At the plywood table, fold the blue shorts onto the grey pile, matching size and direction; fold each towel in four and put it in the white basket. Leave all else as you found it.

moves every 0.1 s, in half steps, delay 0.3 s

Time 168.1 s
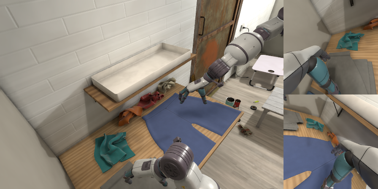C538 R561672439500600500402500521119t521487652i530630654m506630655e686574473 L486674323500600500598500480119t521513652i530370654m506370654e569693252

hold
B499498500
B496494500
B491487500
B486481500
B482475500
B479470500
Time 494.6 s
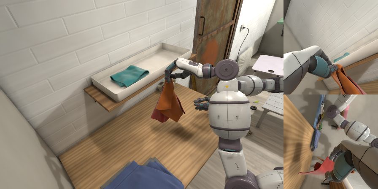C538 R564670428403523510484475404048t521524653i530592655m506593654e724690484 L522610413438574526566567465000t545439648i528431655m507443649e575672311

R490496479525494507500t500503500i500498500m500499500 L496500504500494500500e492486497
R490496481521494506500t500499500i500501500m500499500 L498500504502494500500
R495498487514496503500t500499500i500501500
Ri500501500 L500498502500498500500
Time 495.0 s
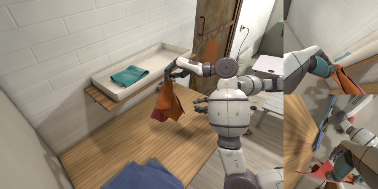C538 R562669423402515510489492401045t521526653i530590655m506592654e719689485 L521610413437574523567567468000t545439648i528430655m507443649e574670311

hold
R500500500
hold
hold
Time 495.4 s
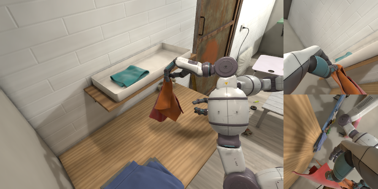C538 R561668421401512509491500400045t521525653i530591655m506591654e716688485 L521610414436574522568567470000t545439648i528430655m507443649e573669312

hold
hold
hold
hold
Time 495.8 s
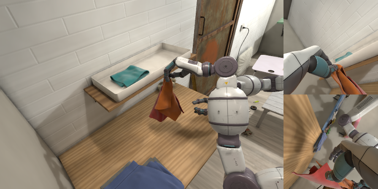C538 R561668421401513508492500400045t521525653i530591655m506591654e716688485 L521610414436574522568567469000t545439648i528430655m507443649e573669312

hold
hold
hold
hold
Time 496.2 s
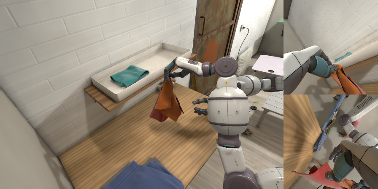C538 R561668421401513508492500400045t521525653i530591655m506591654e716688485 L521610414436574522568567469000t545439648i528430655m507443649e573669312

hold
hold
hold
hold
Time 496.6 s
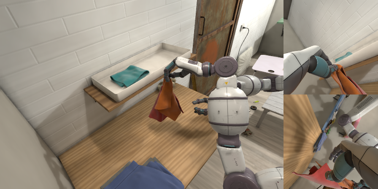C538 R561668421401513508492500400045t521525653i530591655m506591654e716688485 L521610414436574522568567469000t545439648i528430655m507443649e573669312

hold
hold
hold
hold
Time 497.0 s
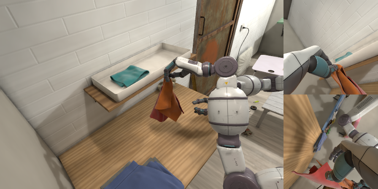C538 R561668421401513508492500400045t521525653i530591655m506591654e716688485 L521610414436574522568567469000t545439648i528430655m507443649e573669312

hold
hold
hold
hold
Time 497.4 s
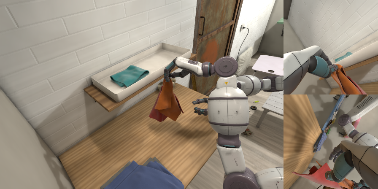C538 R561668421401513508492500400045t521525653i530591655m506591654e716688485 L521610414436574522568567469000t545439648i528430655m507443649e573669312

hold
hold
hold
hold
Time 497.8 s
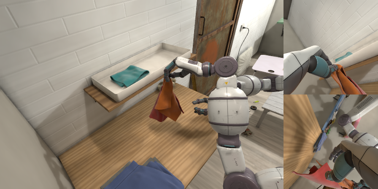C538 R561668421401513508492500400045t521525653i530591655m506591654e716688485 L521610414436574522568567469000t545439648i528430655m507443649e573669312

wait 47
R495502489500506502500i500499500m500499500
R490502481500514502500
R486502476500520502500 L500500498
R484500478502522502500t500501500
R484500476502522502500
R487500474500522504500
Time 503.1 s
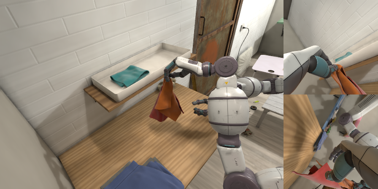C538 R560669419401512512487500401045t521525653i530590655m506590654e715694481 L521610414436574522568567469000t545439648i528430655m507443649e573669312

R487502474500524504500t500501500i500499500m500499500
R485502474500526502500t500501500
R481502474502526502500t500504500i500498500
R479502474502528504500t500501500i500499500
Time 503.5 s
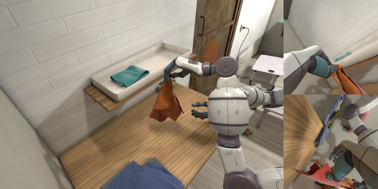C538 R557669415404510527473500404044t521526653i530590655m506590654e709711463 L521610414436574522568567469000t545439648i528430655m507443649e573669312

R476504477502530504500
R474502481500530502500m500499500
R472502483502530502500e460528385
R472504483502528502500e463516410
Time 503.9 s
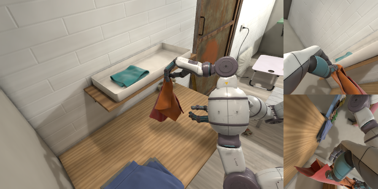C538 R553669411410507543457500410040t521528653i530588654m506589654e702724439 L521610414436574522568567469000t545439648i528430655m507443649e573669312

R475504491502522502500e469506447
R478502502500514502500e476498481
R479502512500506500500e482492514
R480500516e485488533
